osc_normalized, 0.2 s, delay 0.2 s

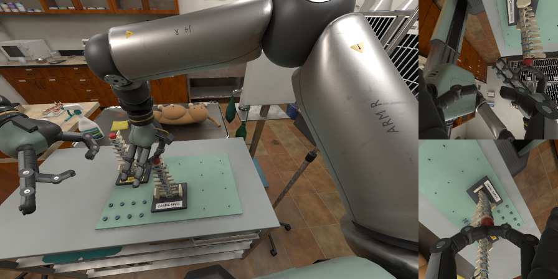R 459 105 285, -4 2 -100, -82 57 5, 0, tips 0 -9 127, 23 101 131, 0 4 129, -23 99 132. L 387 240 370, -34 -69 -64, 90 -44 0, 34, tips 0 27 129, 23 -103 129, 0 -25 131, -23 -100 131. Base. Camera 136 -13 636, 73 -14 -67, -18 -98 0

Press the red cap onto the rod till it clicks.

[-0.002, 0.002, -0.031, 0.000, 0.000, 0.000, 1.00, 0.000, 0.008, 0.003, 0.000, -0.019, 0.016, 0.000, 0.000, 0.000, 0.000, -0.031, 0.020, 0.000, 0.000, 0.000, 0.000, 0.000, 0.000, 0.45, 0.000, 0.000, 0.000, 0.000, 0.000, 0.000, 0.000, 0.000, 0.000, 0.000, 0.000, 0.000, 0.000, 0.000, 0.000]
